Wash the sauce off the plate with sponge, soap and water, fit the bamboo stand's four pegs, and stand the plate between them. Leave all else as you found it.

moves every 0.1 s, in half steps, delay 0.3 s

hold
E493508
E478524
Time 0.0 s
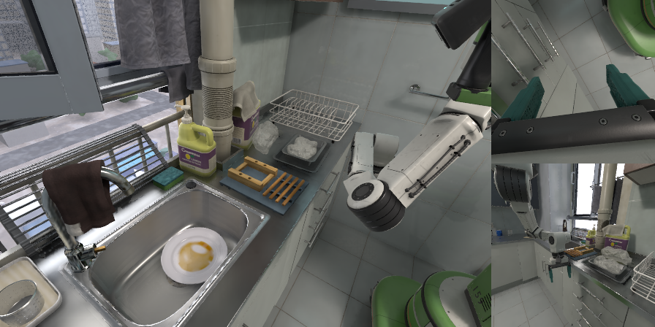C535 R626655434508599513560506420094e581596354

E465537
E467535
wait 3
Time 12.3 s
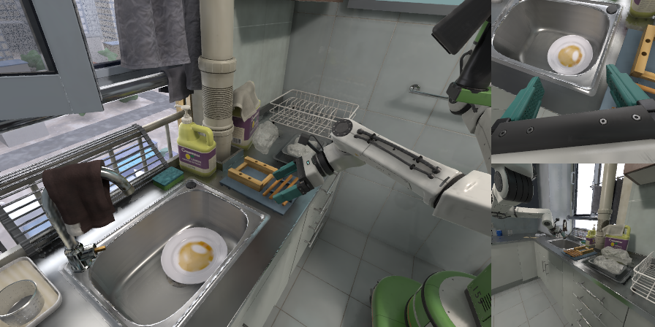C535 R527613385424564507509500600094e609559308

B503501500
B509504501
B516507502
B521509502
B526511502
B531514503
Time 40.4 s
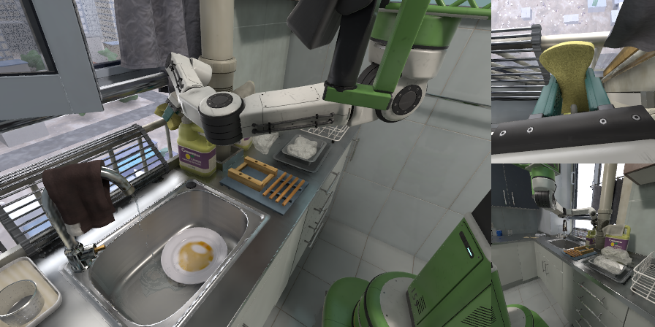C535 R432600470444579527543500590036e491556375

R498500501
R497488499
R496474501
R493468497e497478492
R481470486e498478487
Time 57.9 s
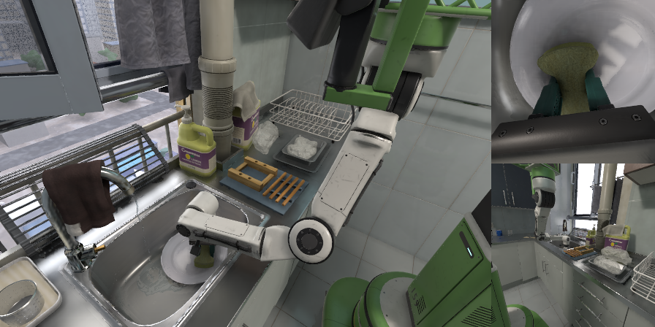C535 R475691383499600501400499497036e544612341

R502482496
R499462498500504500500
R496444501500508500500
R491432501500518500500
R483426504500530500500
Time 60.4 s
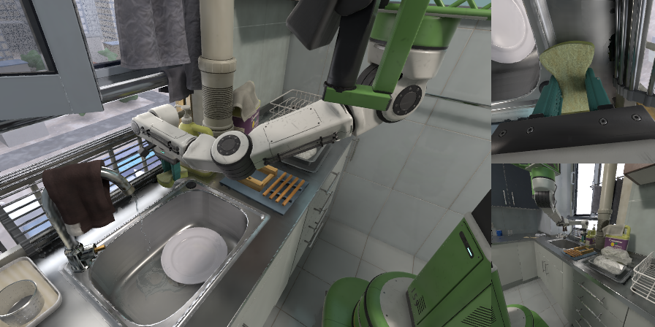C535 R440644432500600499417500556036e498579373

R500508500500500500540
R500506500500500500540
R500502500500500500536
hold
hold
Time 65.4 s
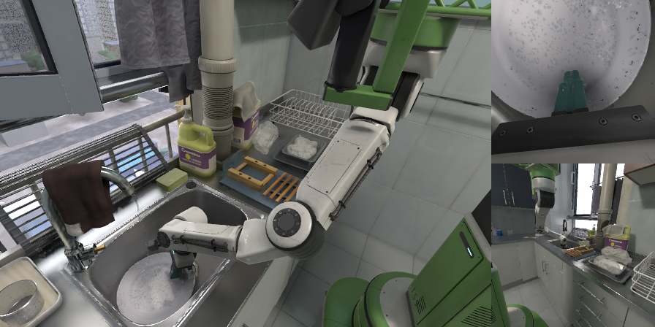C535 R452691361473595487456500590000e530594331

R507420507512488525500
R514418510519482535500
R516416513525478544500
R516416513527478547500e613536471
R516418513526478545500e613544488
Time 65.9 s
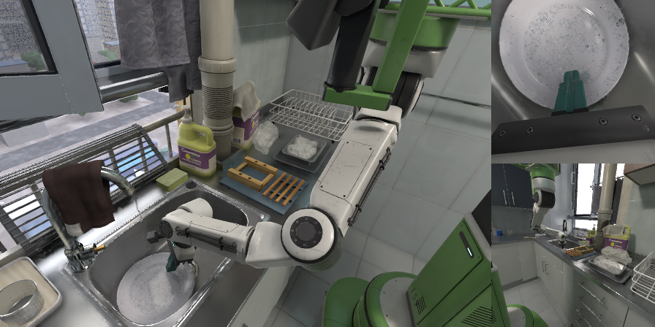C535 R452675360461592490451488586000e535590323

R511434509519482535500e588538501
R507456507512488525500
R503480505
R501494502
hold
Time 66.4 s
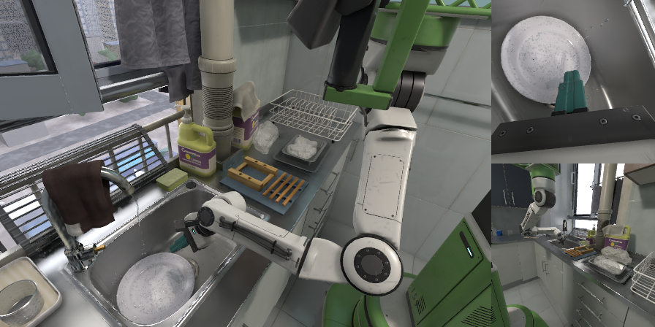C535 R456656363432573498448453571000e561598316

hold
hold
hold
R486496490512496504500
R468492481524490508500
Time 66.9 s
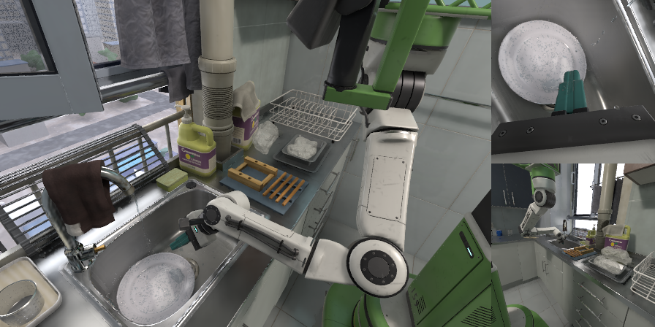C535 R456654364429571498448450570000e565600317

R443488469540484512500
R425484461552480516500
R418482454557478517500
R418480454557478517500
R415482464549480515500e447480500
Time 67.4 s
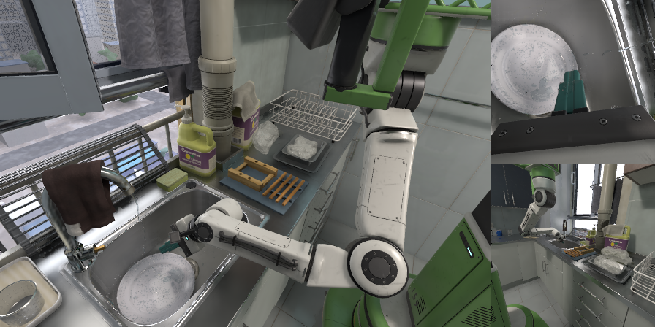C535 R447653359425566506447434553000e565600317

R414484474535484512500e432472503
R422490492520492508500e426470509
R433494505e427472514
R443500512e434476516
R452500511e444476517
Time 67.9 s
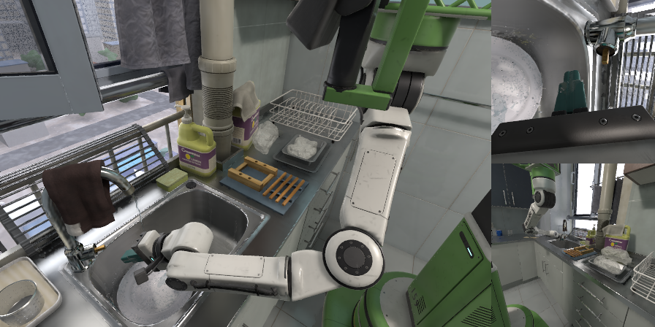C535 R425649350416551517450414512000e552595317

R468496507e462484511
R481488504e482490505
R492482503e498498501
R497476499e506502498
R500476500e508502494
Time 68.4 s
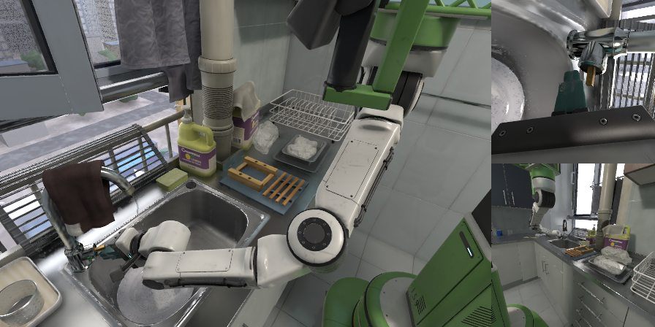C535 R413648352415550518451413510000e537588320

R502474499e508500494
R502482499e507498495
Re503500498
hold
hold
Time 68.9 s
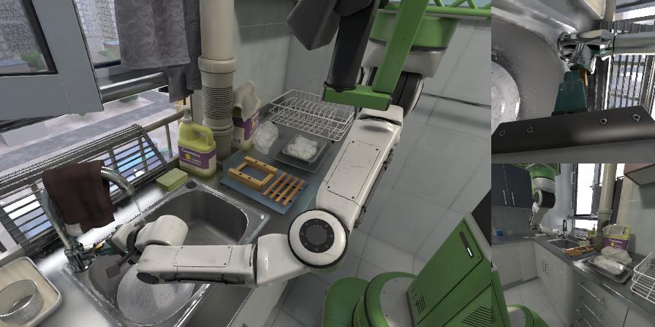C535 R412644352415550518451414510000e537588320

hold
hold
hold
hold
hold
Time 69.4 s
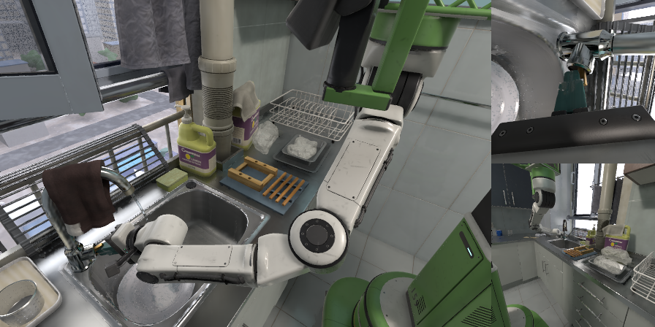C535 R412644352416551518450414510000e537588320

hold
hold
hold
hold
hold
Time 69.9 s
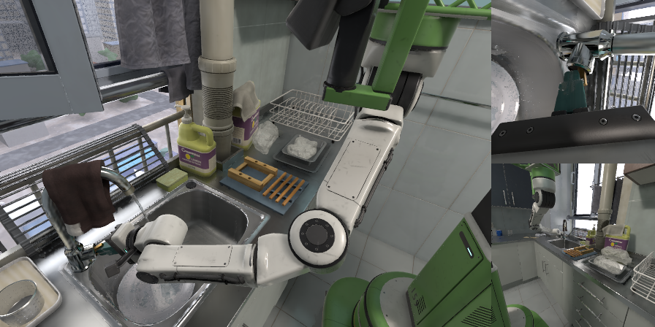C535 R412644352416551518450414510000e537588320

hold
hold
R504496499
R509500499
R527504496
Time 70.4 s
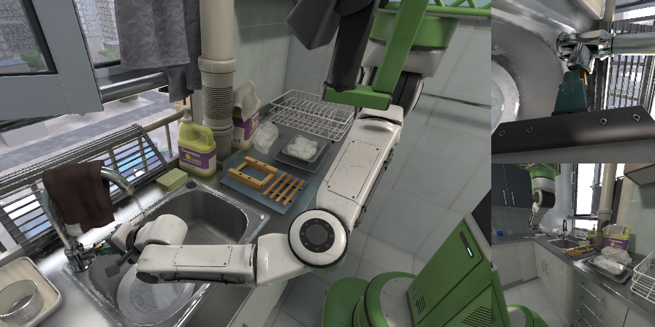C535 R412644352416551518450414510000e537588320

R545506491
R554504487
R549490491
R534464494
R515446497
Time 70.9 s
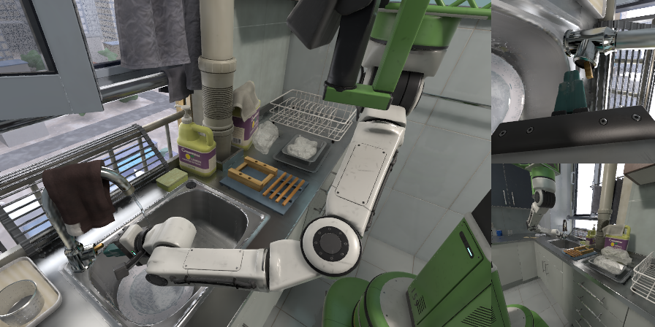C535 R418644351415550518451413510000e542590318

R492450503
R473464506
R458482509
R454494510
R461500510
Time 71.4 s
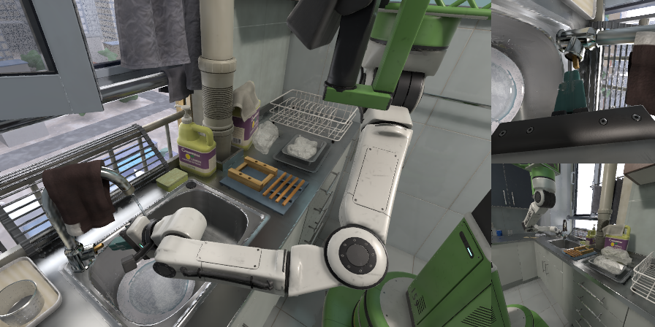C535 R422634350415550518451413510000e551591315

R470504506
R485514503
R497524502
R503528501
R503530501
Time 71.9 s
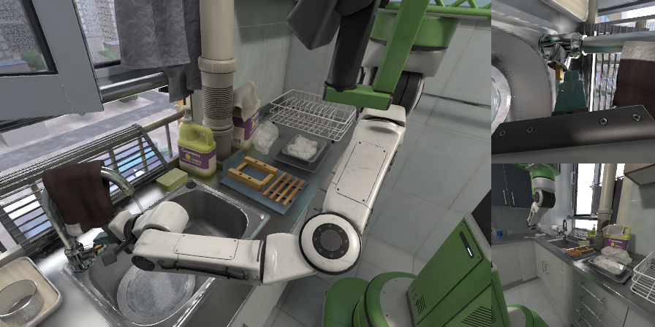C535 R413634352415550518451413510000e540587317

R503534501
R500532500
hold
R496514498
hold
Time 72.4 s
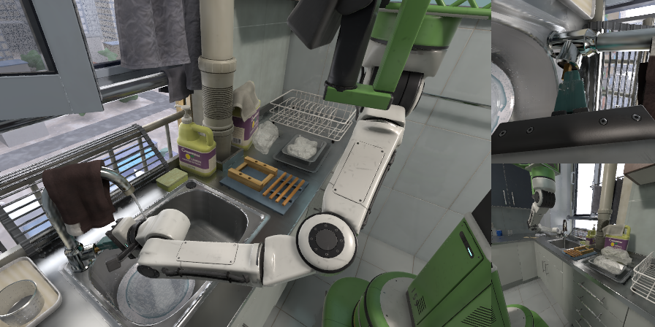C535 R413639353415549518452413510000e540589319

hold
hold
hold
hold
hold
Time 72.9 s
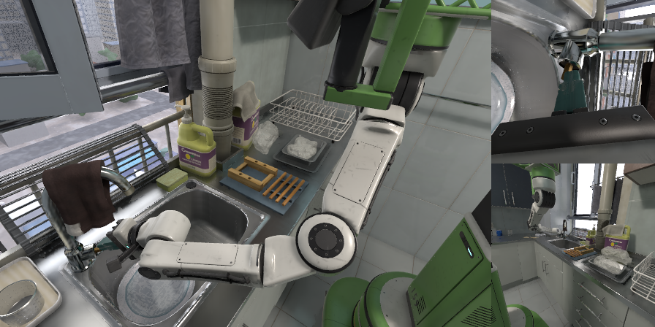C535 R413639353415548519452413510000e540589319

hold
hold
hold
hold
hold
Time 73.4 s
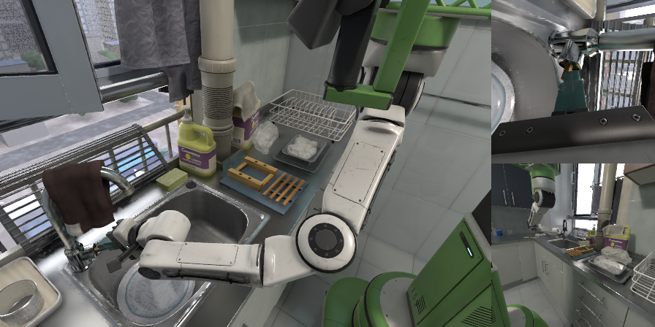C535 R413639353415549519452413510000e540589319

hold
hold
hold
hold
hold
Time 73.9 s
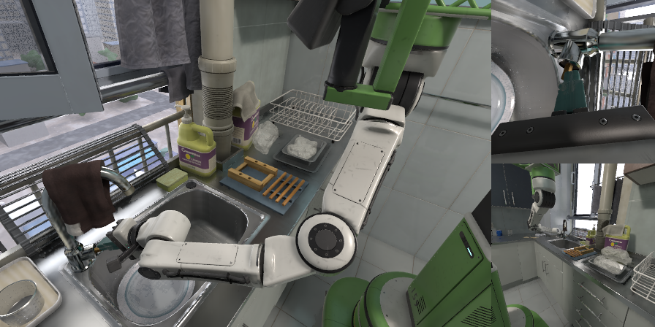C535 R413639353415549519452413510000e540589319

hold
hold
hold
hold
hold
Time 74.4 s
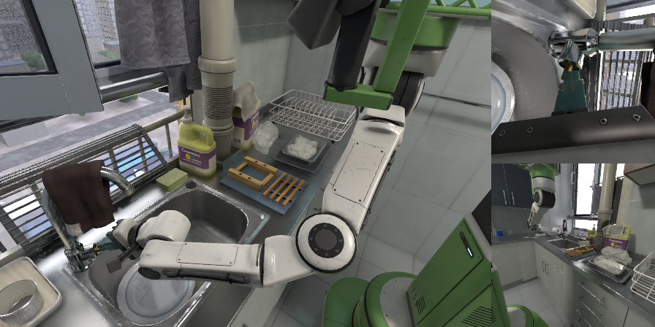C535 R413639353415549519452413510000e540589319

hold
hold
hold
hold
R499510496
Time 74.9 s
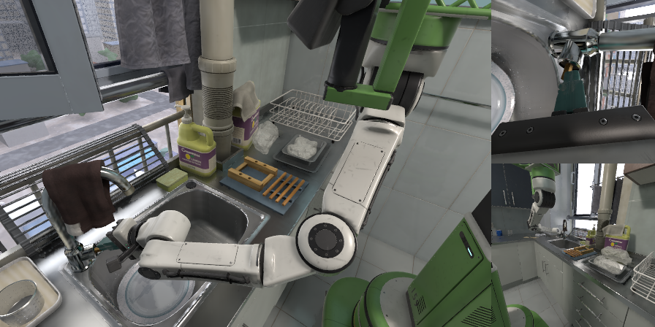C535 R413639353415549519452413510000e540589319

R505502494
R520490491
R539478486
R558464485
R576460484
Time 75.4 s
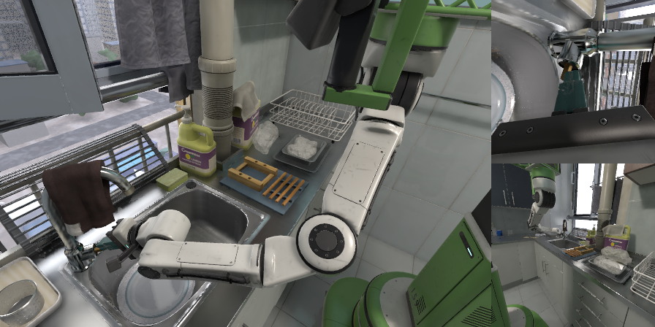C535 R414639352415549518452413510000e540589319

R597458482
R611458485499500496518
R611466507501500487500
R601476535502500474500
R587488567503498462500
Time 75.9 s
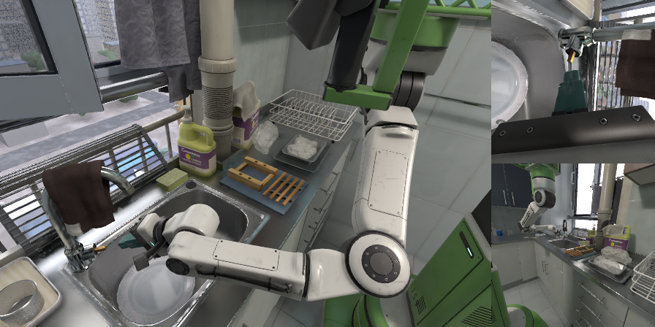C535 R433630348415550517451413510000e558591312

R575498589505498453500
R571502604504498449500
R570502610504498446500
R569502612511502444500
R567500612517506447500
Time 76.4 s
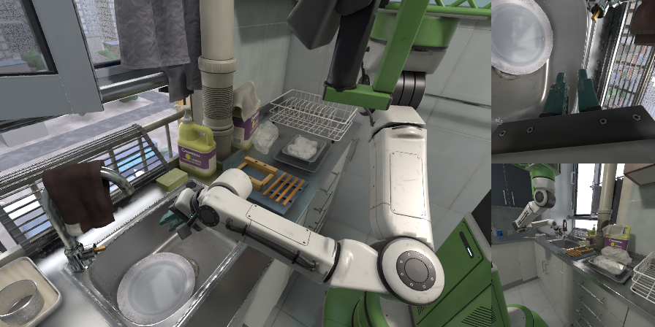C535 R457626362433572518428431507018e569590309

R559496600527508455500
R549494586530508463500
R533494560526506475500
R520496537517506486500
R508498516508504494500
